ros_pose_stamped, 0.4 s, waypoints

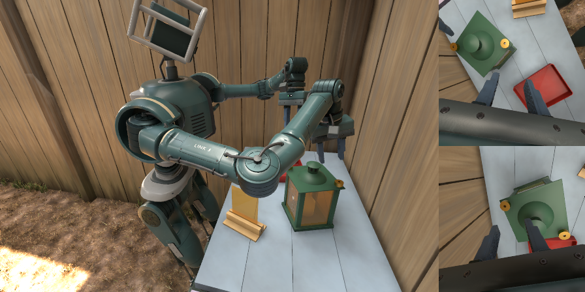R 543 -47 276, 21 8 -97, -96 -19 -22, 44. L 434 106 314, 2 -29 -96, -74 64 -21, 44. Base. Camera 385 -665 614, -27 85 -45, 96 27 -6
right_pose: {position: {x: 0.5432, y: -0.0474, z: 0.2763}, orientation: {x: -0.768, y: 0.630, z: -0.056, w: 0.101}}
right_gripper: {position: 0.0442}
left_pose: {position: {x: 0.4342, y: 0.1064, z: 0.3142}, orientation: {x: 0.400, y: -0.905, z: 0.136, w: 0.050}}
left_gripper: {position: 0.0442}
base: {forward: 0.0000, left: 0.0000, turn_left: 0.000}

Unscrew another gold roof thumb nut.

right_pose: {position: {x: 0.5656, y: -0.0523, z: 0.2807}, orientation: {x: -0.586, y: 0.809, z: -0.013, w: 0.046}}
left_pose: {position: {x: 0.4312, y: 0.0279, z: 0.2797}, orientation: {x: 0.230, y: -0.973, z: 0.015, w: 0.005}}
base: {forward: -0.0001, left: 0.0000, turn_left: 0.000}
